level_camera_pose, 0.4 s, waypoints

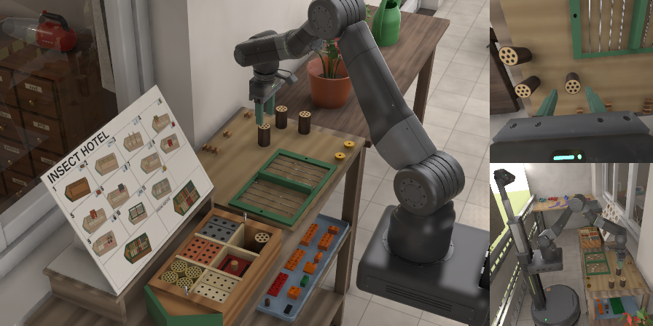R 55 1048 1721, 0 100 0, -49 0 -87, 54. Base. Camera 1995, 0 58 82, 100 0 0
R514762680500600500451500413054 B500500500

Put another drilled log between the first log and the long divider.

R514770680
